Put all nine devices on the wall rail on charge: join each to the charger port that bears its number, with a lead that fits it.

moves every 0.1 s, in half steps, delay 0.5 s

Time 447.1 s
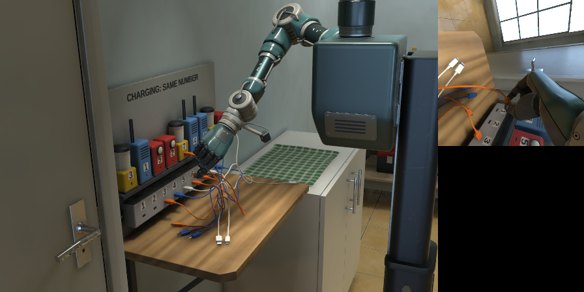C517 R484612555440579511482500402000t513538624i516559626m507545562r490543556l478542551e554519619

R534470532500510500500e590522515
R537472537500510500500m500500501l500500501e601530511
R544474557503514502500e632552507
R552478574503516505500e653580493
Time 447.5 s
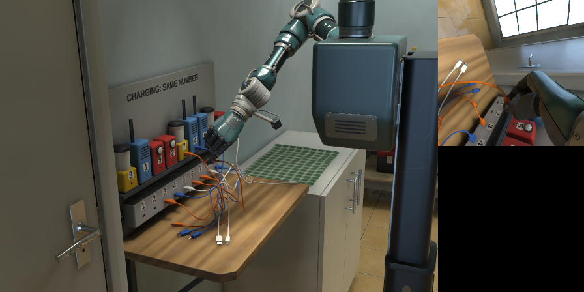C517 R491605562442580515476501403000t516538624i516559626m507545562r490543556l478542551e568515622

R552486582502514507500t501516494i502484494e654602476
R548492584504512508500t501518493i503482493e639610459
R545496589505510509500t502521492i504479492e615586451
R545498591505508507500t502523491i504477490e595556447
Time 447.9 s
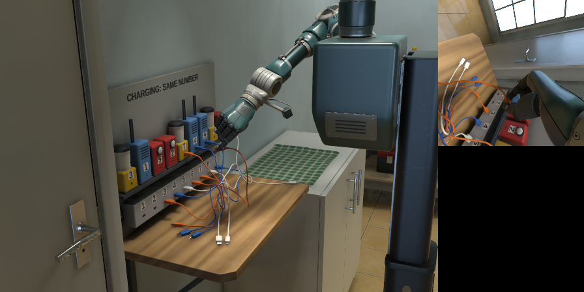C517 R499599571443580520468501405000t516537625i516559626m507546562r490543555l478542550e588520626

R547500596505506504500t503525489i504474488e577534451
R545498594505502507500e557528456
R544498596t505524489i501474487e544530463
R541502596505500504500t507524490e529528472
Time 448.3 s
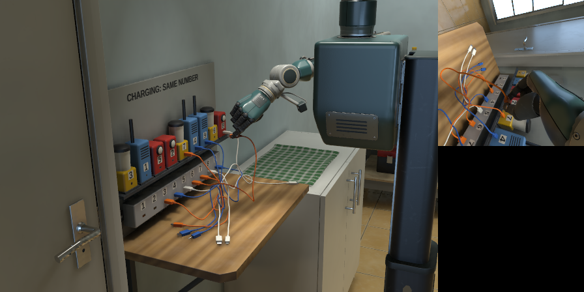C517 R510596590441576527458500409000t516538624i516559626m507546563r490543555l478542551e620540622

R531510596505500504500
R518524593503500505500i504476489
R494538585t503518494i503484494e471476528
R468550569503502502500t501513496i502489496e449454546
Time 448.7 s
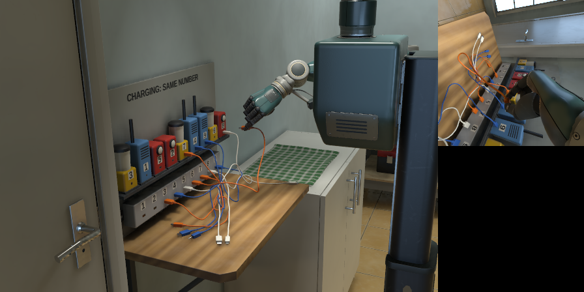C517 R521596611438573531456500410000t513539624i518559626m507546563r490543555l478542551e637550611

R437554542505502504500i501488496e420446559
R418548520505502504500t501515495i501486495e406448558
R416538510505500504500t501517494i502483494e402458550
R424526509505500504500t501520492i503481492
